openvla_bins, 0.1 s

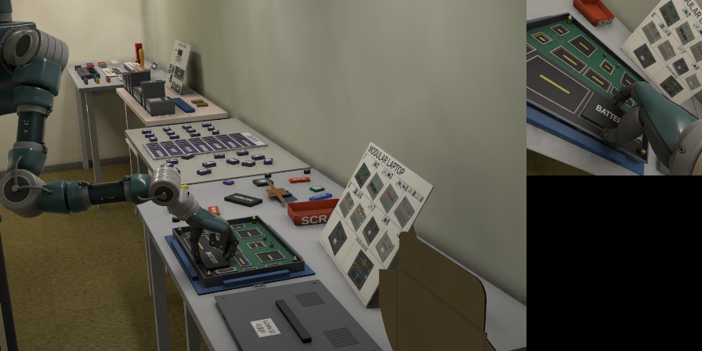R -119 193 1766, 4 96 29, 94 -13 30, 51, tips 15 11 125, 23 77 125, 6 77 125, -10 43 56, -22 42 51. Base. Camera 704, -4 -96 -28

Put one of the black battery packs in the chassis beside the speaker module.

128 128 128 128 128 128 140 128 128 128 128 129 128 128 129 128 128 128 128 128 128 128 128 128 128
